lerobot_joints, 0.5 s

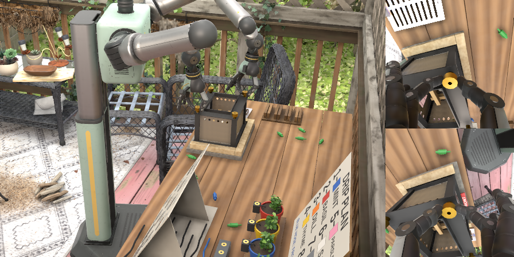R joints 114 29 -110 142 -66 -2 50, 352 -89 201, 12 10 -99, -87 48 -6, 18, tips 0 -20 145, 23 78 145, 0 16 145, -23 78 145. L joints 118 13 -135 87 -49 37 -48, 565 88 200, -12 -10 -99, 83 -56 -5, 18, tips 0 20 144, 23 -88 141, 0 -16 146, -23 -78 145. Torso joints 773. Base. Camera 384 -1985 1113, -2 88 -47, 100 3 2
{"right_j1.pos": 114.2, "right_j2.pos": 28.5, "right_j3.pos": -110.3, "right_j4.pos": 142.0, "right_j5.pos": -65.8, "right_j6.pos": -1.9, "right_j7.pos": 49.7, "right_grip.pos": 15, "right_thumb_x.pos": 0.0, "right_thumb_y.pos": -20.1, "right_thumb_z.pos": 145.1, "right_index_x.pos": 23.0, "right_index_y.pos": 77.5, "right_index_z.pos": 145.1, "right_middle_x.pos": 0.0, "right_middle_y.pos": 16.1, "right_middle_z.pos": 144.9, "right_ring_x.pos": -23.0, "right_ring_y.pos": 78.2, "right_ring_z.pos": 145.2, "left_j1.pos": 118.2, "left_j2.pos": 12.7, "left_j3.pos": -134.6, "left_j4.pos": 87.4, "left_j5.pos": -49.0, "left_j6.pos": 37.3, "left_j7.pos": -48.3, "left_grip.pos": 15, "left_thumb_x.pos": 0.0, "left_thumb_y.pos": 19.6, "left_thumb_z.pos": 144.3, "left_index_x.pos": 23.0, "left_index_y.pos": -87.6, "left_index_z.pos": 141.0, "left_middle_x.pos": 0.0, "left_middle_y.pos": -16.5, "left_middle_z.pos": 145.8, "left_ring_x.pos": -23.0, "left_ring_y.pos": -78.2, "left_ring_z.pos": 144.8, "t1.pos": 773.0, "forward.pos": 0.0, "left.pos": 0.0, "turn_left.pos": 0.0}

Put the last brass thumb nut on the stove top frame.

{"right_j1.pos": 112.4, "right_j2.pos": 28.6, "right_j3.pos": -109.0, "right_j4.pos": 141.0, "right_j5.pos": -67.0, "right_j6.pos": -2.1, "right_j7.pos": 111.7, "right_grip.pos": 3, "right_thumb_x.pos": 0.0, "right_thumb_y.pos": -5.9, "right_thumb_z.pos": 138.9, "right_index_x.pos": 23.0, "right_index_y.pos": 77.9, "right_index_z.pos": 145.1, "right_middle_x.pos": 0.0, "right_middle_y.pos": -0.6, "right_middle_z.pos": 138.3, "right_ring_x.pos": -23.0, "right_ring_y.pos": 78.5, "right_ring_z.pos": 145.1, "left_j1.pos": 118.2, "left_j2.pos": 12.1, "left_j3.pos": -135.6, "left_j4.pos": 86.7, "left_j5.pos": -47.8, "left_j6.pos": 37.9, "left_j7.pos": -111.9, "left_grip.pos": 2, "left_thumb_x.pos": 0.0, "left_thumb_y.pos": 6.4, "left_thumb_z.pos": 139.4, "left_index_x.pos": 23.0, "left_index_y.pos": -88.6, "left_index_z.pos": 140.6, "left_middle_x.pos": 0.0, "left_middle_y.pos": 2.4, "left_middle_z.pos": 137.3, "left_ring_x.pos": -23.0, "left_ring_y.pos": -78.4, "left_ring_z.pos": 144.7, "t1.pos": 774.1, "forward.pos": 0.0, "left.pos": 0.2, "turn_left.pos": 0.0}
